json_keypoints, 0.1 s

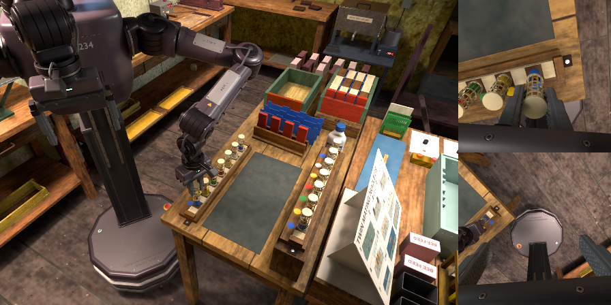R 443 -12 495, 0 0 -100, 0 -100 0, 110. L 370 231 115, 0 0 -100, 29 -96 0, 26. Base. Camera 986 46 864, -66 33 -68, 43 90 2
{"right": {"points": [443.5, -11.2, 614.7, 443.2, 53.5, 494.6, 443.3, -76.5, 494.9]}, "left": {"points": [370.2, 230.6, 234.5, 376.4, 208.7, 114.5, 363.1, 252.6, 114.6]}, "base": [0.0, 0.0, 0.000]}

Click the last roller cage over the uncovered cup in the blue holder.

{"right": {"points": [443.8, -11.1, 614.6, 443.5, 53.5, 494.4, 443.5, -76.5, 494.8]}, "left": {"points": [370.4, 230.8, 221.7, 375.5, 213.1, 101.7, 364.9, 248.5, 101.7]}, "base": [0.0, -0.1, 0.000]}
